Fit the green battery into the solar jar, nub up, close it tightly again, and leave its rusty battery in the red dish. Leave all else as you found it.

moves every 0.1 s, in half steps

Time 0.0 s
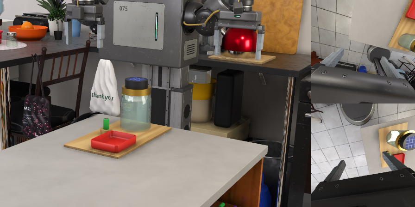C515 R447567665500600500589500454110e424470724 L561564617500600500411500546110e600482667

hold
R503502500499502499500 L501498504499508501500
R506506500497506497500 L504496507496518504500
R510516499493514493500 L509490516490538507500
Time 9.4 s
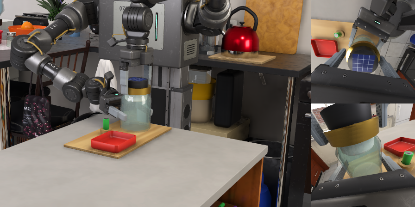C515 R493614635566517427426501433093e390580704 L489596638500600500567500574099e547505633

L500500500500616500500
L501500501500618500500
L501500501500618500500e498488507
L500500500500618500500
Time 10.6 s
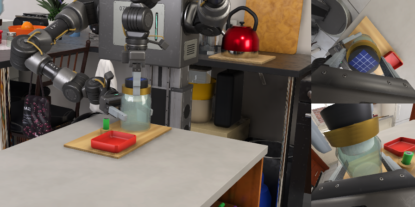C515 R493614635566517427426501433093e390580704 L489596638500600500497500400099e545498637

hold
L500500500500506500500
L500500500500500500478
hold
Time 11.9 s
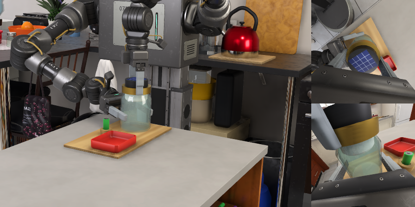C515 R493614635567517427426500433093e390580704 L489596638500600500534500406087e546500636

L500496503500380500500
L500496503500380500500
L500496503500380500500e503506497
L500496503500380500500
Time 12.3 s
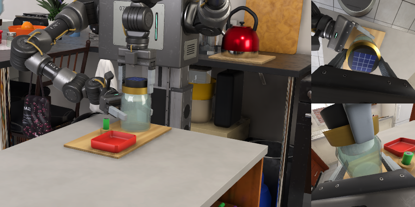C515 R493614635567517427426500433093e390580704 L490596638500600500592500462087e546502635

L500496503500382500500
L500496503500382500500e502506496
L499496501500380500500
L499494501500378500500
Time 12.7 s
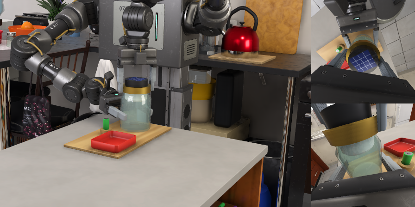C515 R492614635566516427426500433093e390580704 L490596638500600499591500542087e547503634

L500494503500378500500e502508496
L500494503500380500500
L499494501500382500500
L499494501500380500500e500506497
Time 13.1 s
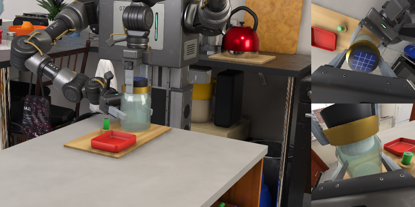C515 R492614635566516427426500433093e390580704 L490596638500600499530501595087e547506633

L499494501501380501500
L499492501500382500500e498486507
L499492501500382500500e497482508
L500492503500390500500e500488506
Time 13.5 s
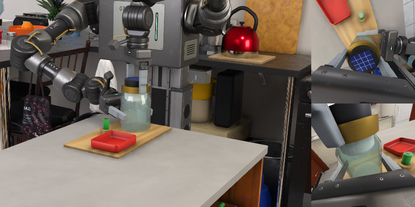C515 R492614635566517427426501433093e390580704 L490595638500600500450500587087e547505633

L500494503500426500500
L501500501500468500500
hold
hold
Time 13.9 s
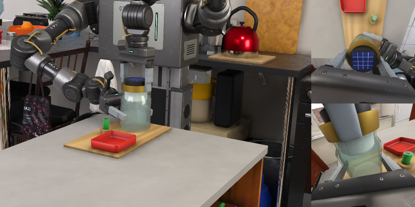C515 R492614635566517427426501433093e390580703 L489595638500600500425500566087e547505633

L500500500500500500500
hold
hold
L501504501
L501506501500500500510
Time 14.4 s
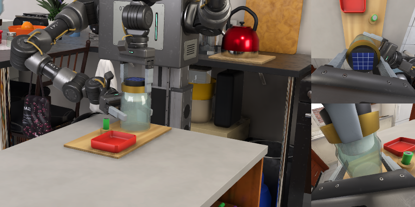C515 R492614635566517427426501433093e390580703 L490595638500600500425500566087e547505633

L501506501500500500507
hold
L499500501
L499496501
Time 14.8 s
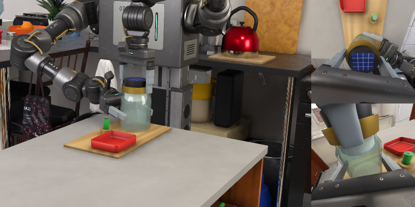C515 R493615635566518427426500433093e390579703 L489596638500600500425500566094e547506633

L500486500
L500474500
L499466499
L499466499
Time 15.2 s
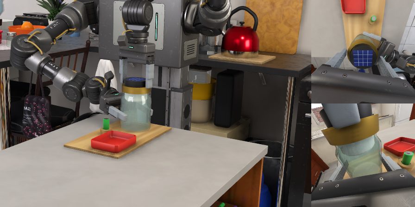C515 R493615635566518427426500433093e390579703 L489591638500600500425500566094e548503634

L500478500
hold
hold
L500500500500500500466
hold
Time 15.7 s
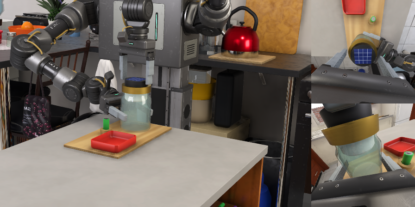C515 R493615635566518427426500433093e390579703 L489589638500600500425500566094e548502635

hold
hold
hold
hold
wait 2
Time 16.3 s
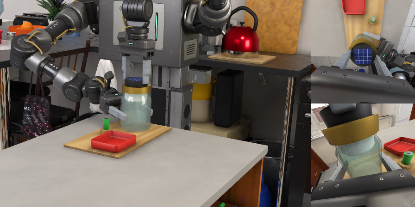C515 R493615635566518427426500433093e390579703 L489589638500600500425500566069e548502635

L500490500
L500482500
L501480501
L501484501
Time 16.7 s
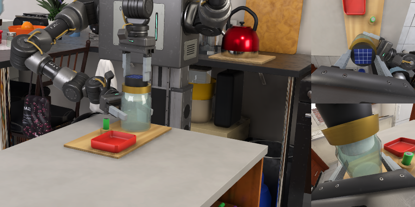C515 R493614635566517427426500433093e390579703 L489587638500600499425501566069e549500636

L500474500e502478511
L500458500e506462522
L509440498e517446533
L526438490500504500500e531452531
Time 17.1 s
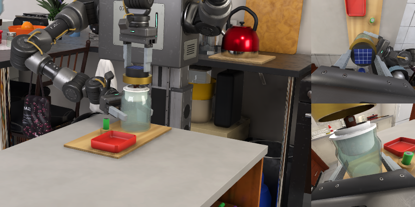C515 R493614635566517427426500433093e390580703 L491578637500600500425500566069e550494639

L558454472500512500500e558472520
L587480457501520499500e580496509
L603502447501524499500e592512503
L605514446500524500500e591520502
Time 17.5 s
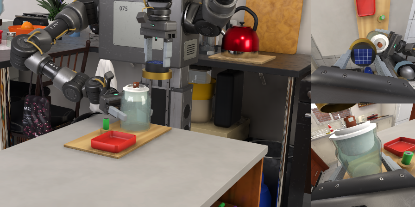C515 R492615635566518427426500433093e390579703 L507574629500600501435499576069e565491642

L596536451499522499500e580532496
R500500500 L584560459499520499500e566544489
L558590472e542556478
L531608483500506500500e523568469
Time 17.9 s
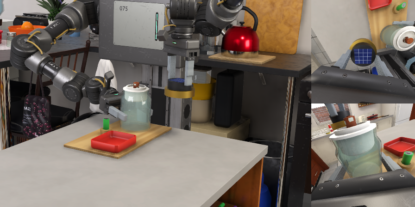C515 R492615635566518427426500433093e389579703 L522588621500600500443500583069e578500640

L513618494
L503618497
L500610500
L499596501
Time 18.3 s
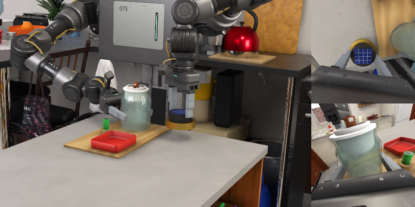C515 R492615635566518427426500433093e390579703 L523611621500600501444500583069e578514633

L499572501
L500550503
L500534500
L500528500
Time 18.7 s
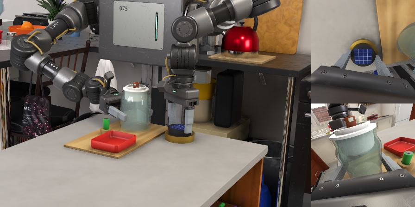C515 R492615635566518427426500433093e390579703 L523621621500600500444500583069e576522630

L500518500
hold
hold
L501500501500500500513
hold
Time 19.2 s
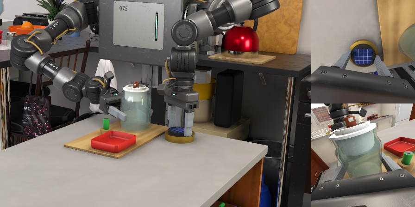C515 R492615635566518427426500433093e390579703 L523623621500600500444500583069e576524630

L500500500
hold
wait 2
L500498500
L500486500
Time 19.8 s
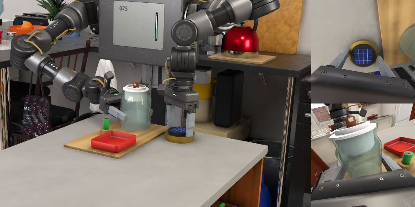C515 R492615635566518427426500433093e390579703 L523623621500600500444500583082e576524630

L500470500500500500460
L499442501500500500460
L499416501500500500460
L499396501
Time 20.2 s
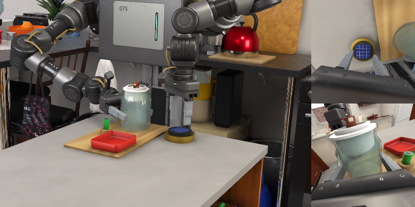C515 R492615635566518427426500433093e390579703 L523612621500600500444500583049e578518632

L496390501
L484390506e494434527
L468400515e479434524
L445418528e452430522
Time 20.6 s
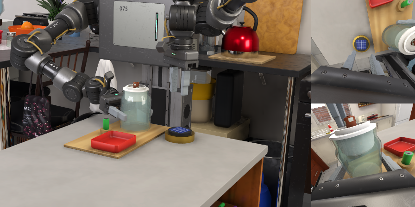C515 R492615635566518427426500433093e390580703 L520591622500600500444500583039e578505637

L423438537e432434518
L408464545e415450510
L404486549e411472502
L405502547
